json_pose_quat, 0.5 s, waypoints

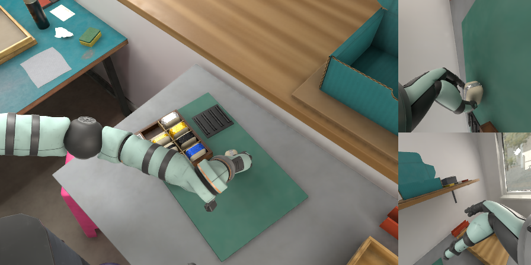R 452 -254 400, 69 56 -45, 67 -73 12, 81, tips 13 -10 103, 18 89 104, 3 90 105. L 646 72 41, 13 67 -73, -98 20 0, 19, tips 13 -17 104, 12 -61 105, 5 -36 60. Base. Camera 406 -331 863, 20 52 -83, 90 -43 -6
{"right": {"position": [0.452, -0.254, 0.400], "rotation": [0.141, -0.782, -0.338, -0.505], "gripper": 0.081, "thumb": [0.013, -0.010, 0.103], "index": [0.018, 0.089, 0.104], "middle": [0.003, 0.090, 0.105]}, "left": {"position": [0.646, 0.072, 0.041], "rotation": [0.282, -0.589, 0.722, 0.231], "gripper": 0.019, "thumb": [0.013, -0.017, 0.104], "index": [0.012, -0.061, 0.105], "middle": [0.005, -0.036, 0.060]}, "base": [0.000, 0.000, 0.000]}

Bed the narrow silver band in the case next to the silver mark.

{"right": {"rotation": [0.140, -0.781, -0.338, -0.505]}, "left": {"position": [0.637, 0.082, 0.094], "rotation": [0.285, -0.584, 0.724, 0.233], "gripper": 0.004, "thumb": [0.013, -0.020, 0.104], "index": [0.013, -0.056, 0.104], "middle": [0.005, -0.036, 0.057]}}
